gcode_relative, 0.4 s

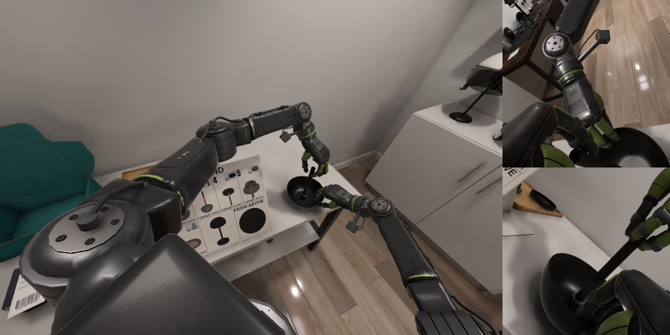R 572 68 49, 9 35 -93, 25 90 36, 0, tips 14 38 124, 24 50 124, 6 52 126, -10 43 56, -22 41 51. L 585 143 171, 0 1 -100, 7 100 1, 17, tips 16 -31 124, 23 -59 124, 6 -66 125, -10 -43 56, -22 -42 51. Base. Head 37 46. Camera 90 49 674, 55 41 -73, 60 -80 0

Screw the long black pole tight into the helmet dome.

T1 G91 G1 X-0.1 Y0.5 Z0.1 A0.0 B0.0 C0.0 S0.5
T2 G91 G1 X-1.1 Y-1.1 Z0.0 A-0.2 B-0.1 C34.9 S17.0
